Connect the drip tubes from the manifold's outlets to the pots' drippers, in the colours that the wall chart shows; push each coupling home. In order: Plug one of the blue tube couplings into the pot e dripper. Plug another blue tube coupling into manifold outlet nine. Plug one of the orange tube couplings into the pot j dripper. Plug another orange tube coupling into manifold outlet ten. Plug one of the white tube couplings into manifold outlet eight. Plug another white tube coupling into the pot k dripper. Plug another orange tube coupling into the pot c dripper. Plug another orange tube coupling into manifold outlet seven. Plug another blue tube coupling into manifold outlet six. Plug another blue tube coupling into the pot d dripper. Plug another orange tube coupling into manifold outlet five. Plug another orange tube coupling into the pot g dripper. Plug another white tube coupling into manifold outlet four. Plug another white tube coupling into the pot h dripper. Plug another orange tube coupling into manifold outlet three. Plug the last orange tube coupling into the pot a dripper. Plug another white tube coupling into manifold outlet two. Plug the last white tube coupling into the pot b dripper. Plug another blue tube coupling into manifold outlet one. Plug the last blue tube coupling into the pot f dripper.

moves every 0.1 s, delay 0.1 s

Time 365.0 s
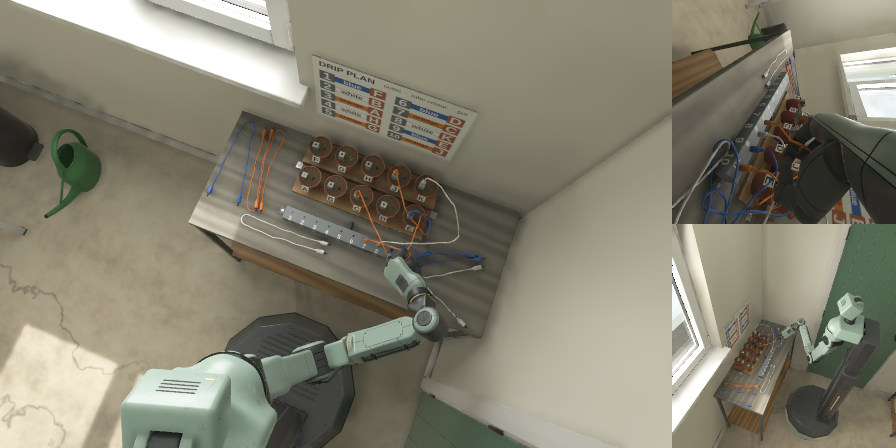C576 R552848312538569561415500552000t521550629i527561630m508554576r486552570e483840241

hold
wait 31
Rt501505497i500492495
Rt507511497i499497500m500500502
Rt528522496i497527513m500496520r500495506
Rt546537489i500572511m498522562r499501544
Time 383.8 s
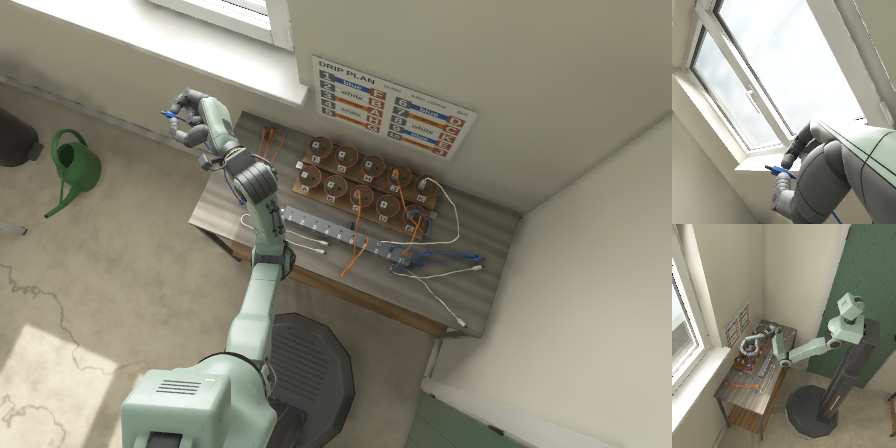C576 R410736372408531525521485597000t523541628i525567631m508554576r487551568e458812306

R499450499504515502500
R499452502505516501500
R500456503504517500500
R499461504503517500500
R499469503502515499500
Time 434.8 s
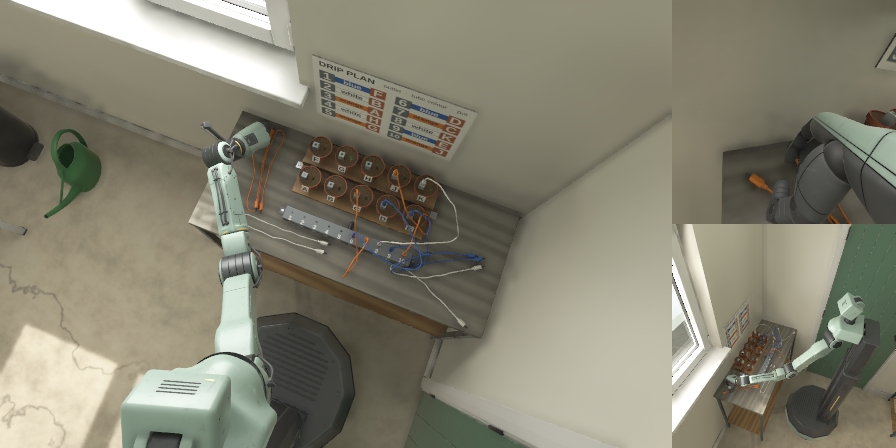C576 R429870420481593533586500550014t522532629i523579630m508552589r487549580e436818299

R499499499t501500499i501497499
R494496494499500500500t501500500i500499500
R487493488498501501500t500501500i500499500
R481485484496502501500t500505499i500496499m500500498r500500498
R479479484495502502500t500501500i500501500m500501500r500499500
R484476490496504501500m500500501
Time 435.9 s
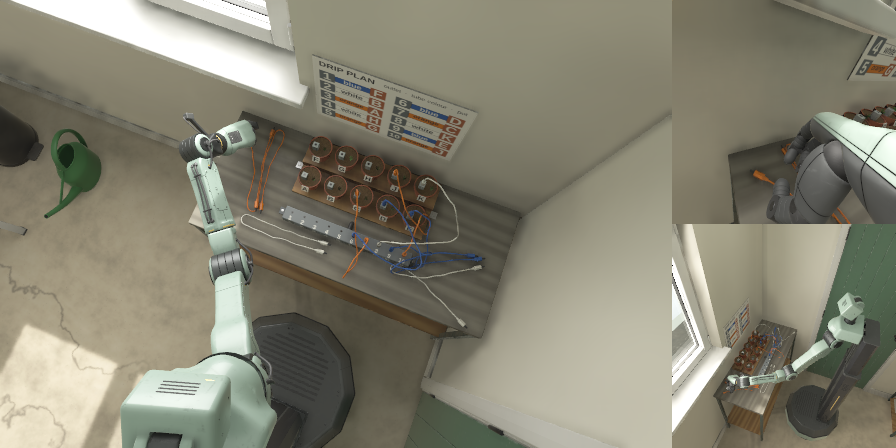C576 R422856416484594532592502539012t522534628i523579630m508552590r487548580e430815301

R505498507
R501499502501501500500
R500499500
hold
hold
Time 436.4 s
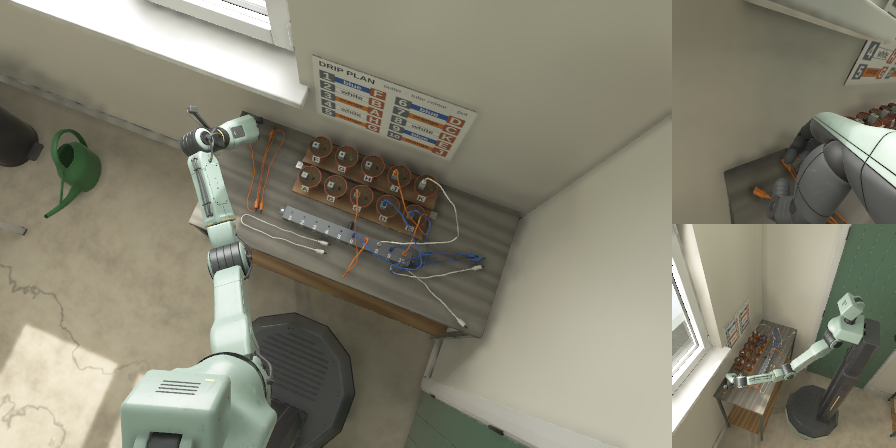C576 R425855420487593535594500534012t522534628i523579630m508552590r487549580e430812303

R500505500e500506499
R500513500e500514499
R500520500e500520499
R500524500e500522499
R500524500e500522499
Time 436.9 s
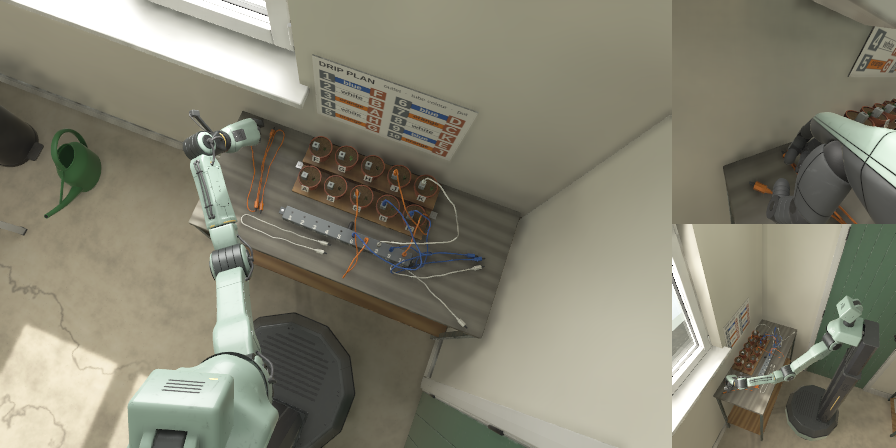C576 R425864420487593535594500534012t522534628i523579630m508552590r487549580e430820303

R500521500e500522499
R500514500e500519500
R500506500
hold
hold
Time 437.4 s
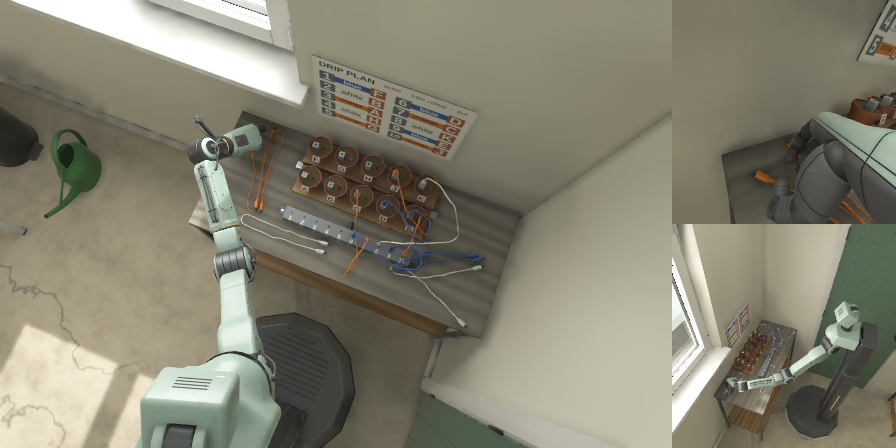C576 R425870420487593535594500534012t522534628i523579630m508552590r487549580e430827303

hold
hold
R499506504
R498511508
R498515510
R498518510
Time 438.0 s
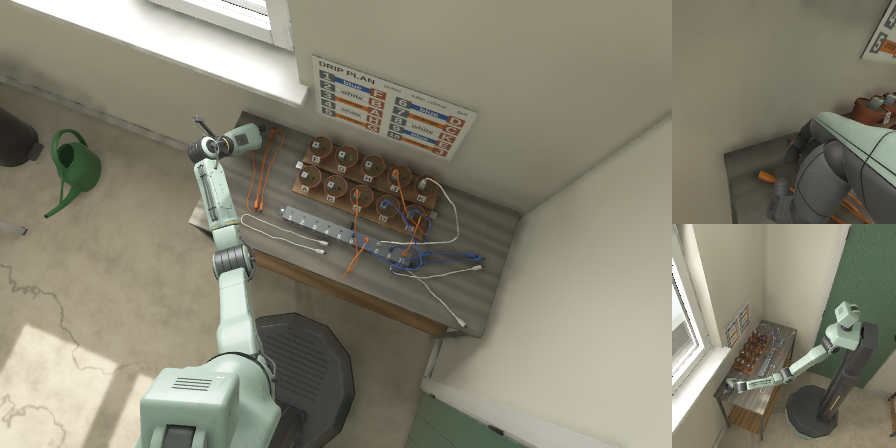C576 R424873421487593535594500534012t522534628i523579630m508552590r487549580e429825305

R498518508
R498515505
R499511503
R499508502
hold
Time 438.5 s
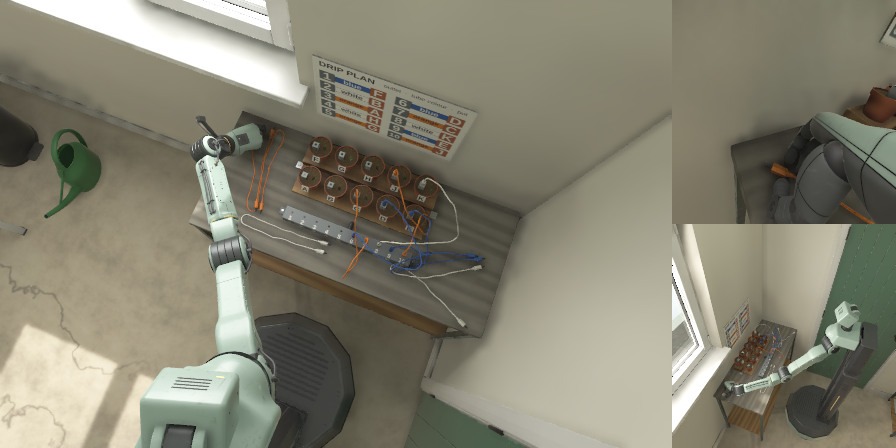C576 R423881425487593535594500534012t523534628i523579630m508552590r487549580e428819309

hold
hold
Rt500503501i500497501
Rt500504501i500496501
Ri500496501
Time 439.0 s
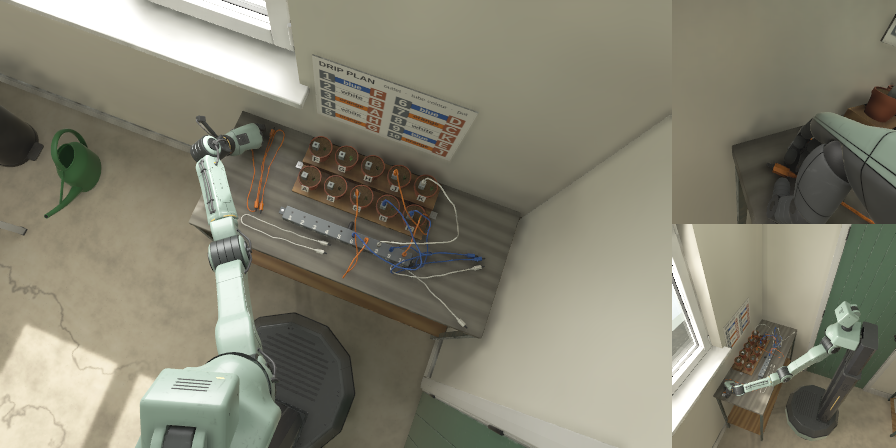C576 R423881426487593535594500534010t523535628i524577630m508552590r487549580e428819310

Ri500495500
Rt499502500i500495500
Rt499502500i500495500
Rt499502500i500495500
Rt499503500i500495500
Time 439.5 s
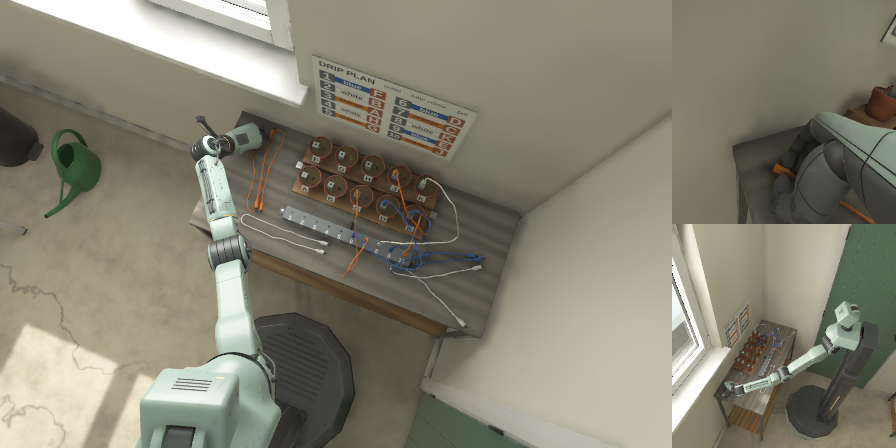C576 R423881426487593535594500534004t523538628i524571630m508552590r487549580e428819310

Ri500495500
Rt499500500i500499499m500500499
Rt500504498i501496497m500500497r500500497
Rt501507497i502493496m500499496r500500496
R501502499t501508497m500500496
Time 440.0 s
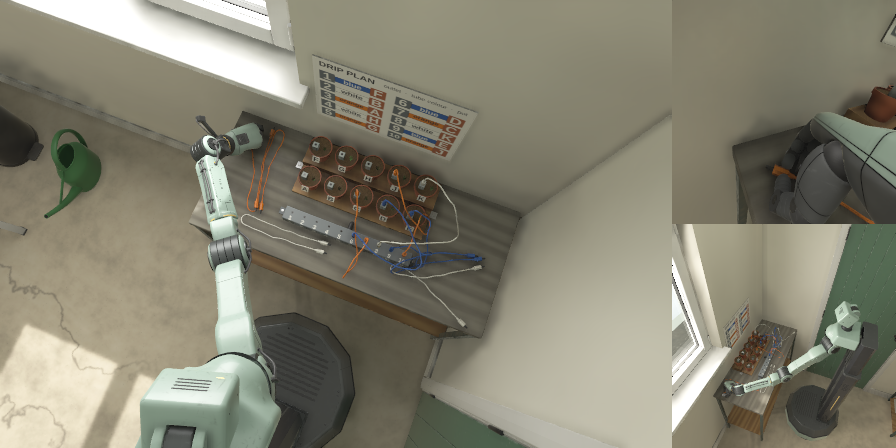C576 R423882426487593535594500534001t523540627i525568630m508552588r487549578e428818310

R501498499t500509497i501492496m500500496r500500497
R502492497i501492496m500500496r500500497
R502486494t500506499i500494498m500500496r500500497
R503483492t501503499i501497499m500500496r500500497
R503482490i500496498m500500496r500501497
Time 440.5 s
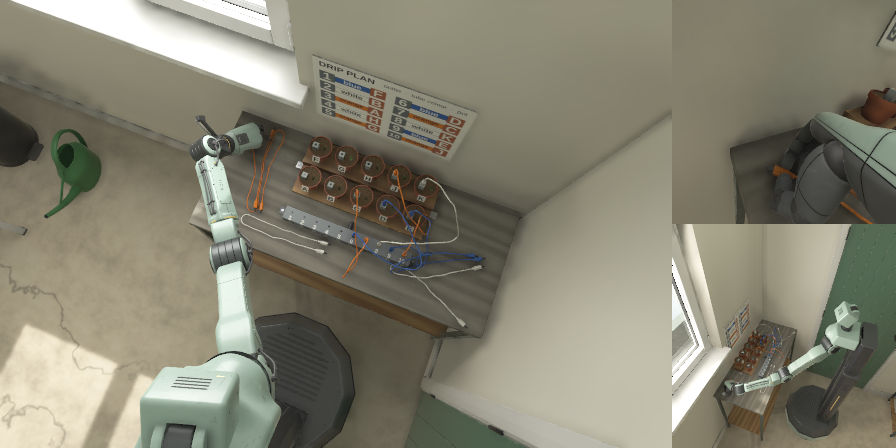C576 R424878424487593535594500534000t522541628i525567630m508552582r487549573e429821308

R504483490t501505498i501495497m500500496r500501497
R503487491t501506498i501494497m500501497r500501497
R502492494t501507497i501493496
R501497498t501506497i501494497m500502499r500501498
R500499500t501505498i501495498m500501499r500502498
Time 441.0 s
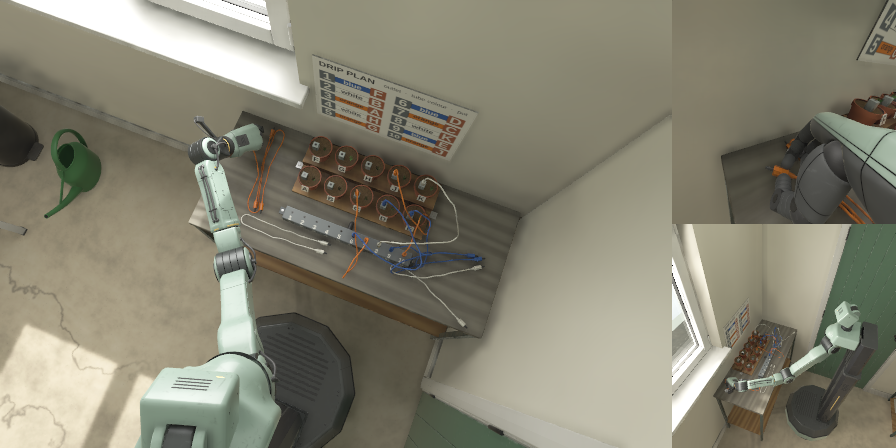C576 R425871420487593535594500534000t522541628i525567630m508553577r487550569e430827303

Rt501503499i501496498
hold
R500495498502501500500
R500486494505502501500
R500476488507502501500
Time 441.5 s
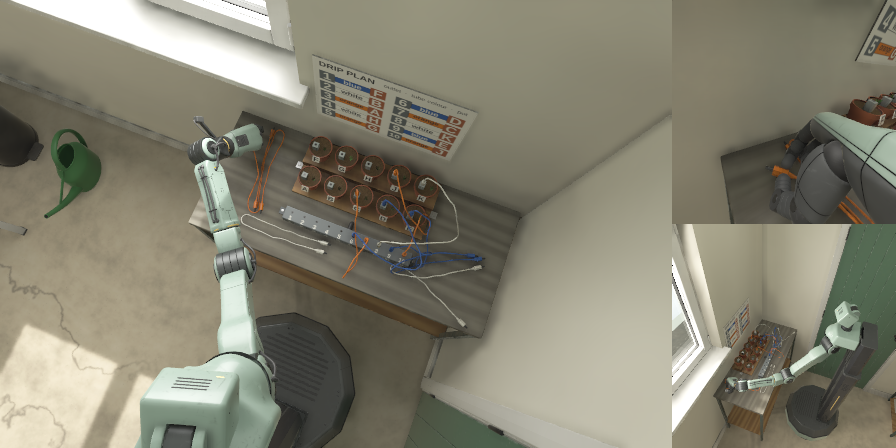C576 R425869419487592536594500533001t523541628i525567631m508554576r487552567e430828303

R500467484510502501500t501504498
R500460481512503502500t501505498i501495497
R500455480513503503500t501506498i501494497
R500452481513503502500t501507497i501493496
R500451483514503502500t501508497i501492496
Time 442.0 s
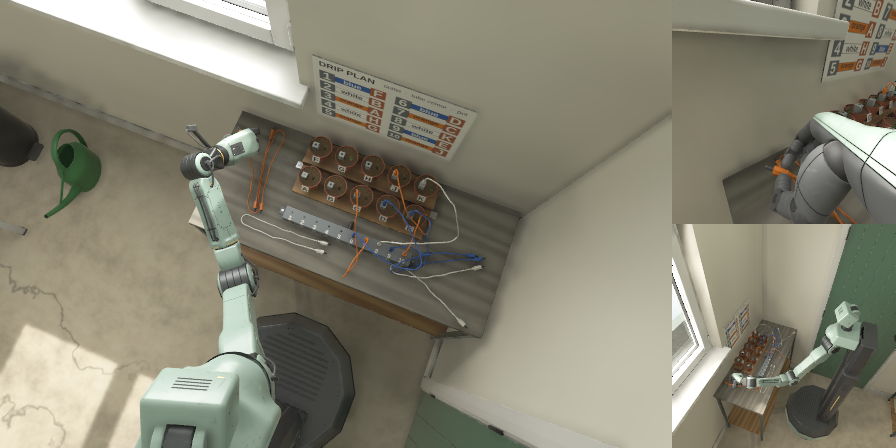C576 R425847410486581557596497528001t523541628i525567630m508554576r487552567e431839290

R501451485514503502500t501509496
R502450487513503502500
R502449490513503502500t502510496i502491495
R502449493513502502500
R503448496513502502500
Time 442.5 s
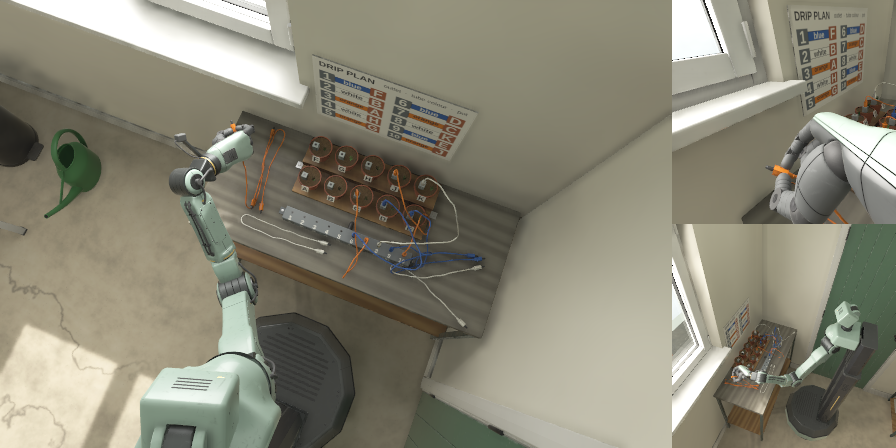C576 R426819404487564576597494522000t523541628i525567630m508554576r487552567e429840288

R504448499512502501500t501508497i501492496
R503449501511502501500t501507497i501493497
R503448503511502501500t501506497i501494497
R503448504510502500500t501504498i501495498
R503448505510502500500
